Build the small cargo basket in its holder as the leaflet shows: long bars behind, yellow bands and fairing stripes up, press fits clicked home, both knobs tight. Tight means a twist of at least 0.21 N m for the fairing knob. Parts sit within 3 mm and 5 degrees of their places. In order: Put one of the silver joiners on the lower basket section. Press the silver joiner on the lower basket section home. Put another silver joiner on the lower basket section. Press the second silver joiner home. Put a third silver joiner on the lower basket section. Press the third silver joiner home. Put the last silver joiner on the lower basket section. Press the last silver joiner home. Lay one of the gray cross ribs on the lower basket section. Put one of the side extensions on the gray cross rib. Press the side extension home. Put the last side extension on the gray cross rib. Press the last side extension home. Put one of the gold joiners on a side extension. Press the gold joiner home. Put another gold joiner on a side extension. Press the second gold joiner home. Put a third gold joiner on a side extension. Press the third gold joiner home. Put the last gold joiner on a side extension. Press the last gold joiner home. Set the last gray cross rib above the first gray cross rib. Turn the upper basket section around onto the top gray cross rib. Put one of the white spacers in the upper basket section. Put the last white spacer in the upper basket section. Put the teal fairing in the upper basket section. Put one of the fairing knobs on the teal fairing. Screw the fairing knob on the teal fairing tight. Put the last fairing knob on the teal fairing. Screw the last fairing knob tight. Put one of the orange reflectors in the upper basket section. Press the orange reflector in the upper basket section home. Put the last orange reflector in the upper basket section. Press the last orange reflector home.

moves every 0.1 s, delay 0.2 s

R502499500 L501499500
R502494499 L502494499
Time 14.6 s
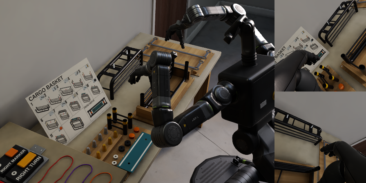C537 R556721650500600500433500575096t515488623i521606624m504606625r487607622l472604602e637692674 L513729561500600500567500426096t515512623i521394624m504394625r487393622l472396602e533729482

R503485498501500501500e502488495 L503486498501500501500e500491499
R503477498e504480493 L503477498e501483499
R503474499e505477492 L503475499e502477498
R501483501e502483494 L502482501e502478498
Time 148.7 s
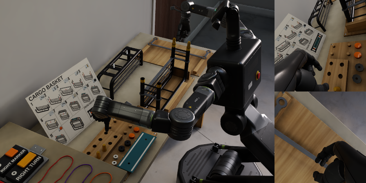C537 R574771755464563431529578556019t515530624i524564626m506564625r490541566l479539559e646721723 L468760521501600501520501402021t515478625i515428625m506456574r490460566l478461560e544713479

L499528496
L500516499
hold
hold
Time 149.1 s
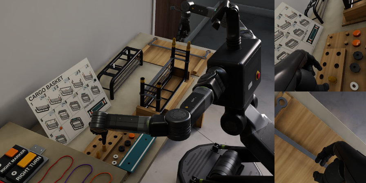C537 R574771755464563431529578556019t515530624i524564626m506564625r490541566l479539559e646721723 L466772519500600500521500402021t515478625i515428625m506456574r490460566l478461560e542715480

hold
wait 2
L502498502
hold
L502498501
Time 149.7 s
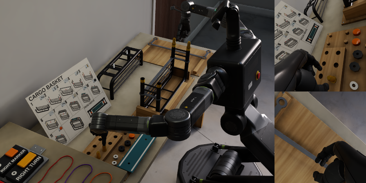C537 R574771755464563431529578556019t515530624i524564626m506564625r490541566l479539559e646721723 L466772519500600500521500402021t515478625i515428625m506456574r490460566l478461560e543714480

hold
hold
L501506500t500496500i500502500
L501514500t500494500i500505500
L501523500501500500500t500494500i500505500
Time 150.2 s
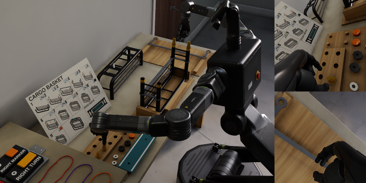C537 R574771755464563431529578556019t515530624i524564626m506564625r490541566l479539559e646721723 L466772519500600500521500402021t515478625i515428625m506456574r490460566l478461560e543714480

L500527499t500495500i500505500
L500526499t500495500i500505500
L501521500t500495500i500505500
L502511500t500495500i500506500
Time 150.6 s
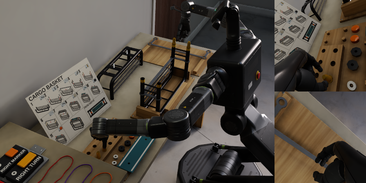C537 R574771755464563431529578556019t515530624i524564626m506564625r490541566l479539559e646721723 L466782519500600501521500402011t515471625i515434626m506457574r490460566l478461560e541716481

L501503500t500495500i501506500
Lt500497500i500502500
Lt500495498i501505498l501500499
Lt501490496i502510496m500500497r500500497l501499498
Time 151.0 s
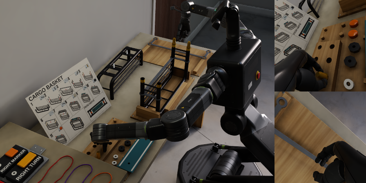C537 R574771755464563431529578556019t515530624i524564626m506564625r490541566l479539559e646721723 L466786519500600501521501402005t515467625i515438626m506456574r490460566l478461560e541717481

L501497500t501487495i502514495l501500497
L501488500i502513496m500500497r500500497l501500497
L501477500m500500497r500500497l501500497
L501464500i502512496m500500497r500500497
